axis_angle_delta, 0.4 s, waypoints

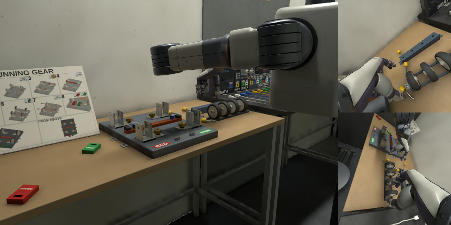R 369 -355 1001, 0 0 -100, 58 82 0, 40, tips 15 19 124, 24 74 126, 6 74 125, -10 40 66, -22 39 59. L 488 -123 940, 0 0 -100, -99 15 0, 87, tips 15 3 125, 24 -99 126, 6 -101 126, -10 -41 66, -21 -39 59. Base. Camera -167 830 1164, 66 -70 -25, -73 -68 -2

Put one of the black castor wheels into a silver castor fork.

right position: 0.0 0.0 0.0; gripper: 4.0; thumb: 0.0 0.0 0.0; index: 0.0 0.0 0.0; middle: 0.0 0.0 0.0; ring: 0.0 0.0 0.0; little: 0.1 0.0 0.0
left position: -1.0 -3.2 -3.4; rotation: -0.64 -0.76 -0.11 0.2; gripper: 9.0; thumb: 0.0 0.3 0.0; index: 0.0 0.0 -0.1; middle: 0.0 0.1 0.0; ring: 0.0 0.0 -0.1; little: 0.1 0.0 0.0
base: 0.0 0.0 0.0
